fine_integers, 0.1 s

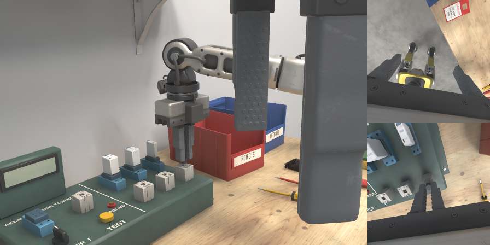R 346 -644 121, 0 0 -100, -79 -62 0, 12. L 340 -29 347, 0 0 -100, 0 -100 0, 110. Camera 402 164 412, -7 -96 -26, -100 8 -3
34617,-64383,12107,-28227,13744,-13,1150,34037,-2949,34745,-31415,-8,0,11000

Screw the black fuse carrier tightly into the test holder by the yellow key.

34696,-64315,13592,-28232,13750,-18,991,34038,-2936,34747,-31416,-12,-3,11000
